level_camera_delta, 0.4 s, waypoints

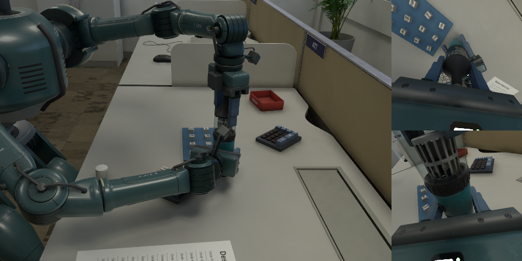R 88 473 829, 33 22 92, 94 1 -34, 53. L 81 368 810, 0 100 0, 45 0 -89, 53. Base. Camera 528, 1 45 89, 100 -2 0

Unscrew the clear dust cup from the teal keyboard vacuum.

R500501500500500499490 L501501500500473499513 B500500500
